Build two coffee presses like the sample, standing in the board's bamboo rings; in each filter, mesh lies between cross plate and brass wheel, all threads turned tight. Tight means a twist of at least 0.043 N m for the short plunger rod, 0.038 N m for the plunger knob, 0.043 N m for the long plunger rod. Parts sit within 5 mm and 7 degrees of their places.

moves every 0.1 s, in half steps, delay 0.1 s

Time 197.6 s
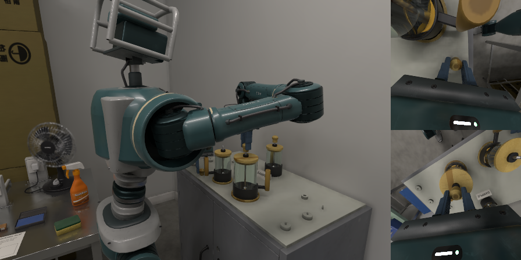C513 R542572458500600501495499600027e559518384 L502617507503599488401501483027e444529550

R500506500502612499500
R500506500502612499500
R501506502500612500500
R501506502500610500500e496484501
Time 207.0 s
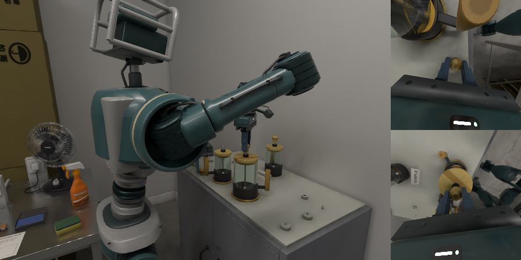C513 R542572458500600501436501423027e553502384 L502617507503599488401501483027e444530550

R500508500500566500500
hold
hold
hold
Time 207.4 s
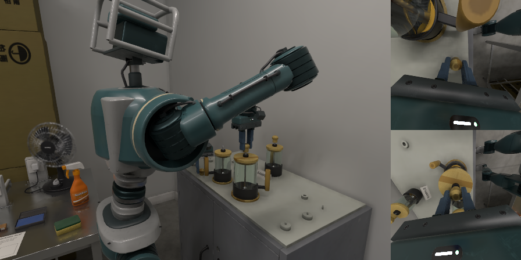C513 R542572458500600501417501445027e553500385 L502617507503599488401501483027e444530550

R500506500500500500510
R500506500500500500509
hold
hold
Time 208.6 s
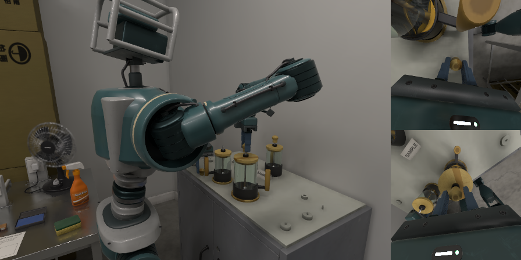C513 R542573458499600501526501403036e556508384 L502617507503599488401501483027e444530550

R502500499500390500500e504512499
R502500499500390500500
R500498500500390500500
R498500501500390500500
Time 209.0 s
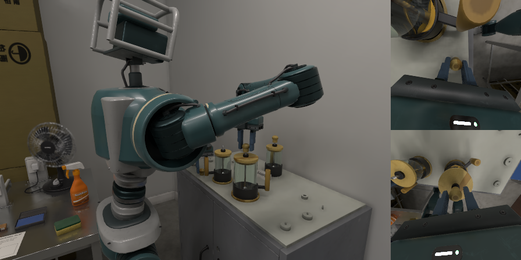C513 R542573458500600500588501453036e557511384 L502617507503599488401501483027e444530550

R500500500500390500500
R500500500500390500500
R500500500500390500500
R500500500500390500500e503510498
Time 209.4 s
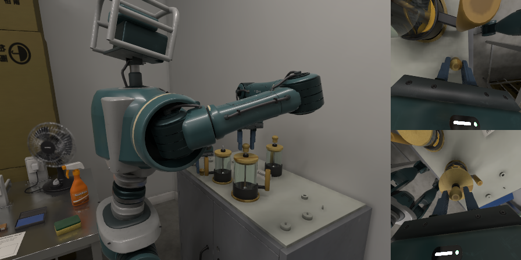C513 R542573458500600500595500532036e558516384 L502617507503599488401501483027e444530550

R500500500500390500500
R500500500500390500500
R500500500500390500500
R500498500500390500500
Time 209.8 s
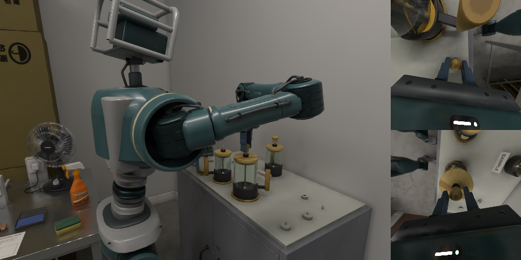C513 R542573458500600501541499591036e559518384 L502617507503599488401501483027e444529550

R500500500500390500500e502508499
R500500500500390500500
R500498500500390500500
R500500500498392501500
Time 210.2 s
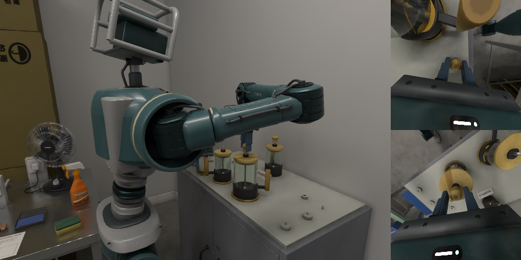C513 R542572458500600502461499592036e559521384 L502617507503599488401501483027e444530550

R500500500498392501500
R500500500500390500500
R500500500500414500500e500500500
R500500500500458500500
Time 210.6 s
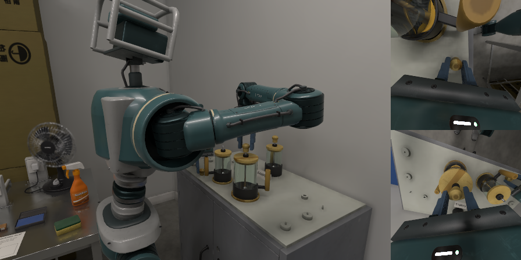C513 R542572458499600501409499541036e560523384 L502617507503599488401501483027e444530550

hold
hold
R500500500500502500465
hold
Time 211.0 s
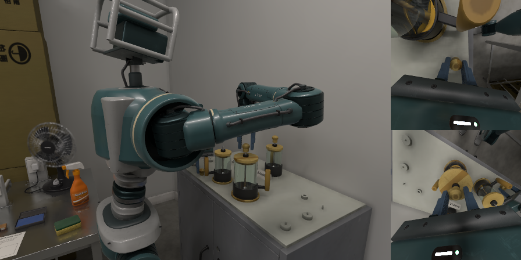C513 R542572458500600501407499536032e560522384 L502617507503599488401501483027e444530550

hold
hold
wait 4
R500504500
R500508500500506500500
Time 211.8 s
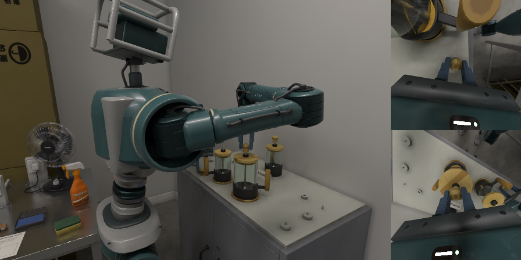C513 R542572458500600501407499537027e560522384 L502617507503599488401501483027e444530550

R500508500500542500500
R500510500500582500500
R500510500500600500500
R502510499500604500500
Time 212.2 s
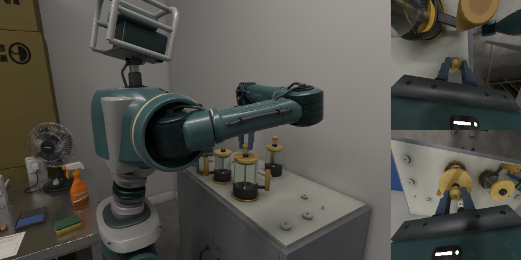C513 R542572458500600501435499576027e560522384 L502617507503599488401501483027e444530550

R502512499500606500500
R500512500500606500500
R500512500500606500500e497486499
R502512499500604500500
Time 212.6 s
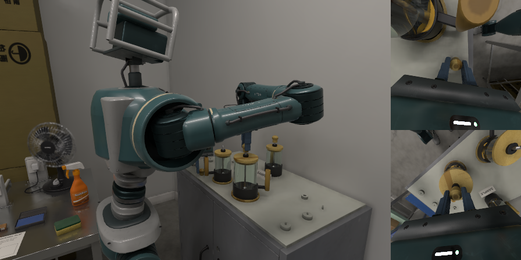C513 R542572458500600501508499600027e559519384 L502617507503599488401501483027e444530550

R502514499500604500500
R500514500500604500500
R500514500500606500500
R502514499500606500500
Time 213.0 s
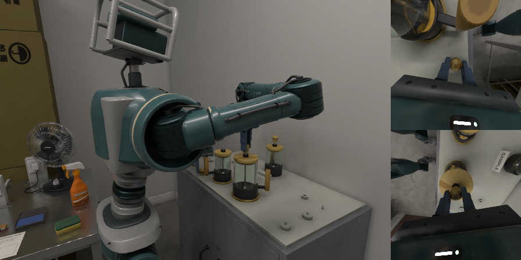C513 R542572458500600501575499566027e559517384 L502617507503599488401501483027e444530550

R502514499500604500500
R500514500500606500500e497488499
R500514500500606500500e496484501
R500514500500606500500
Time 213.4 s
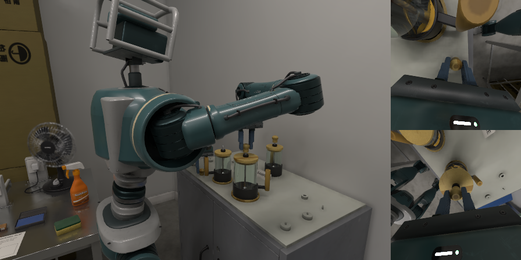C513 R542572458500600501600500494027e558514384 L502617507503599488401501483027e444530550

R502514499500604500500
R502514499500604500500
R500514500500604500500
R500514500500606500500
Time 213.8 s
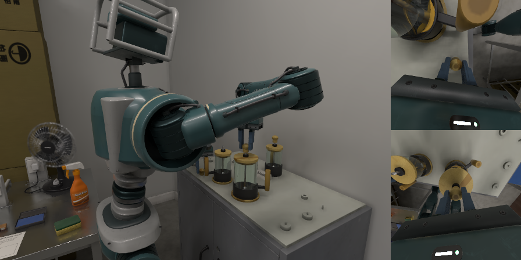C513 R542573458500600501568500426027e557511384 L502617507503599488401501483027e444530550

R500512500500604500500e494482502
R500512500501606502500e494480502
R500512500499606503500
R500512500498606501500
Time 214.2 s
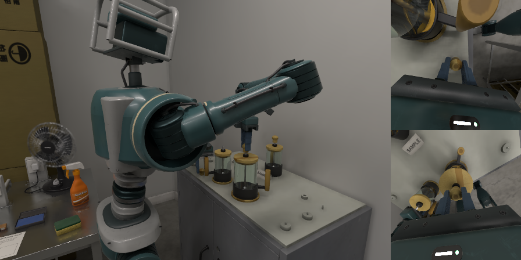C513 R542573458500600501497501400027e556507384 L502617507503599488401501483027e444529550

R499512498500606500500
R499512498501598502500
R502512499501562502500
R500512500500524500500
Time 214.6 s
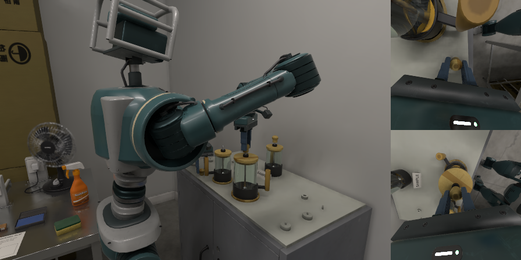C513 R542573458500600501438501422027e554504384 L502617507503599488401501483027e444529550

hold
hold
R500508500
R500504500501502502511
R500502500
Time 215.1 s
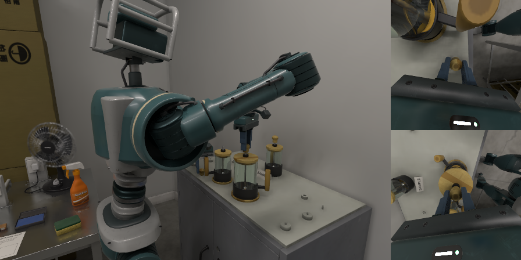C513 R542573458500600501436501423030e554504384 L502617507503599488401501483027e444529550

R500502500500500500500
hold
hold
R500500500
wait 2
R500474500 L500472500
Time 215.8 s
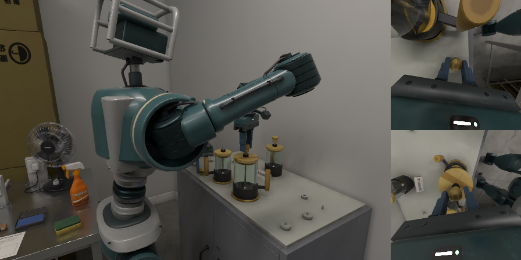C513 R542573458500600501436501423038e554504384 L502617507503599488401501483027e444529550

R502448499 L500440500
R508434497 L500414500
R518436495 L503402498
R536450493 L512398492e490456495
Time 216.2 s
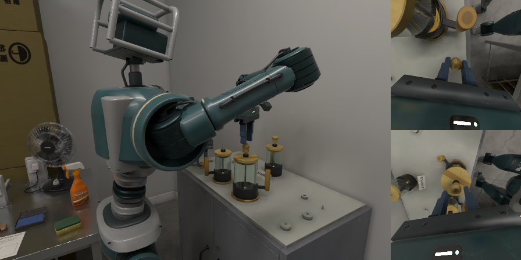C513 R543562458500600501436501423038e552499382 L502603507504599488401502483027e439523551

R553470489 L520400487e503450491
R569488486 L533404478503496501500
R577498483e506508487 L547412469508490502500
R568504484 L559424462511486502500
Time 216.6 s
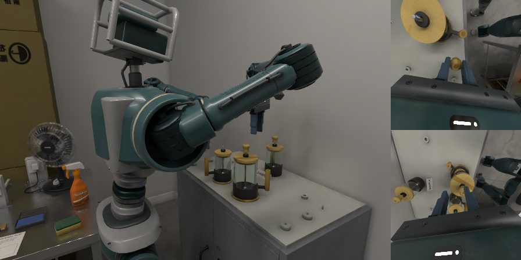C513 R555556455500600501436501423038e553500379 L507581504504599490402502481027e445512547

R550504489 L564432458509486503500
R527504494 L560442461509486503500
L554454465508488502500
L542478473506492501500
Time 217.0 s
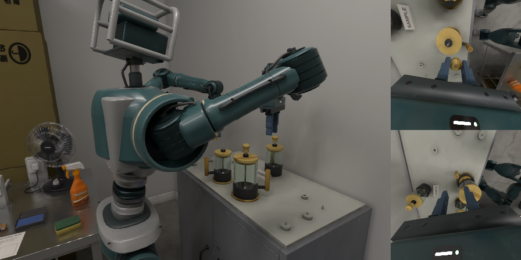C513 R565557453500600501436501423038e554502378 L520567495501600498404501471027e460503538

L530502480
L515526490
L505540497
L503530501
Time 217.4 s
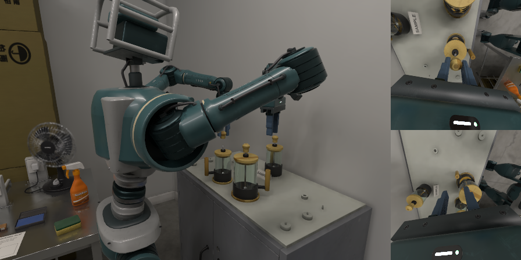C513 R565557453500600501436501423038e554502378 L525569491501600500405501469027e466504536

L500510500502500499500
hold
L500500500
hold
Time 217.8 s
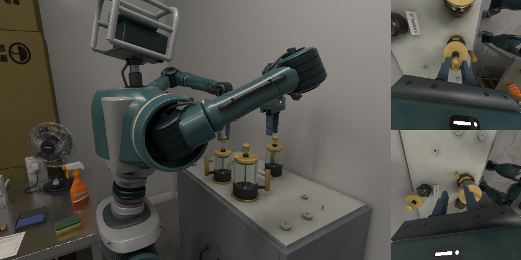C513 R564557453500600501436501423038e554501378 L525572491501600500405501469027e466504536

hold
hold
L500506500492500498500
L499512503483500497500
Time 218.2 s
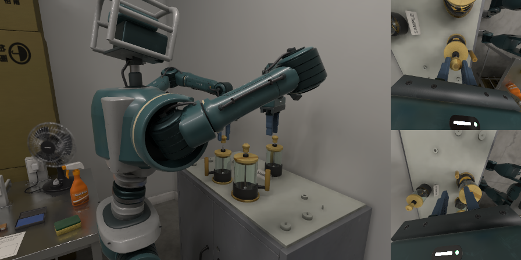C513 R565557453500600501436501423038e554501378 L525572491502600498405501469027e465505537

R501500502 L498512504482500495500
L499510503488500496500
L500512500493500497500
L502512499
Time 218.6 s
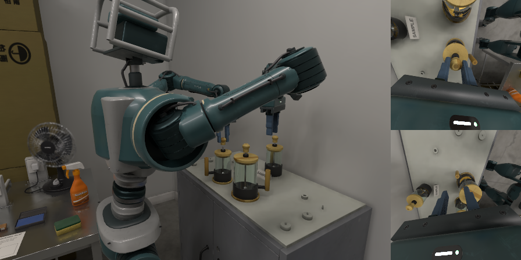C513 R565557453500600501436501423038e554502378 L525575492505599488405501469027e462509540

L500508500
hold
hold
L500504500
L500508500500508500500
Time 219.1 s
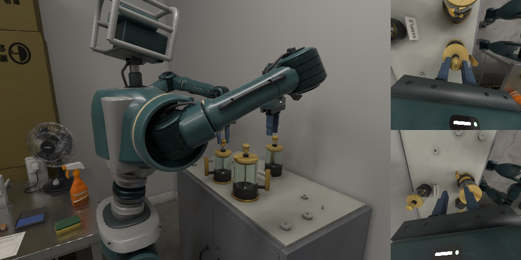C513 R565557453500600501436501423038e554502378 L525576492505599488405501469027e462510540

L497508499502546496500
L497506499503586491500e501512504
L498506501503606486500
L498506501505612485500
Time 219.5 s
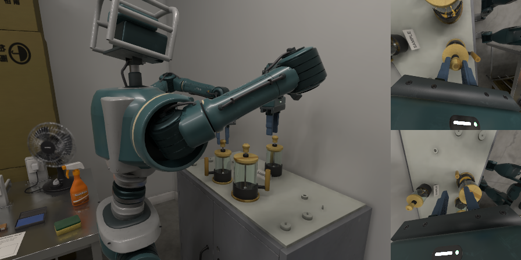C513 R565557453500600501436501423038e554501378 L525576492503599488401505511027e462512541

L498506501505612485500
L501506502502612484500e496512505
L501506502502612484500
L501506502502612484500
